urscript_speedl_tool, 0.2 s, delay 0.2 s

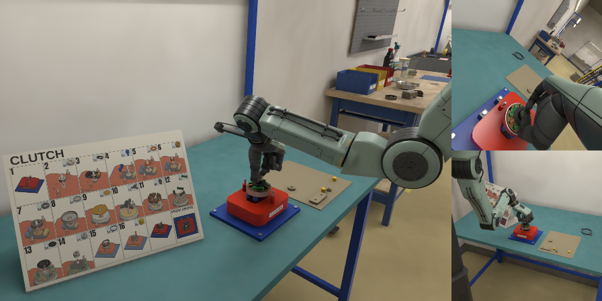R 116 466 891, -1 100 0, 53 0 85, 5, tips 22 38 128, 24 71 131, 8 54 76, -13 51 67. Base. Camera 587, 1 39 92, 100 -3 0

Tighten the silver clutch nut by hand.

speedl(in_tool([-0.003, -0.003, 0.001, 0.00, 0.01, 0.65]), a=5)
rq_move(255)
set_thumb([0.000, 0.000, 0.000])
set_index([0.000, 0.000, 0.000])
set_middle([0.000, 0.000, 0.000])
set_ring([0.000, 0.000, 0.000])
set_base([0.000, 0.000, 0.00])
